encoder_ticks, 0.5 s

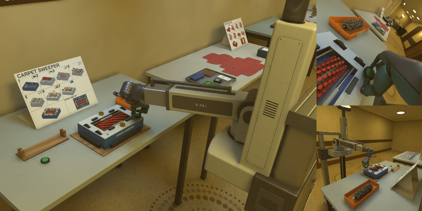R joints -15 82 91 -36 -90 102, 621 34 78, 0 0 -100, 9 -100 0, 14, tips 17 23 105, 17 71 105, 7 33 70, -8 28 65, -16 31 56. Torso joints 710. Base. Camera -285 1101 912, 52 -71 -48, -78 -62 8
1882,2985,91,1634,1028,3212,14,17,23,105,17,71,105,7,33,70,-8,28,65,-16,31,56,710,0,0,2048

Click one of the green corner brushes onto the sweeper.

1882,2972,93,1634,1038,3219,0,18,32,102,18,62,102,7,32,71,-8,28,64,-16,31,58,710,0,0,2048
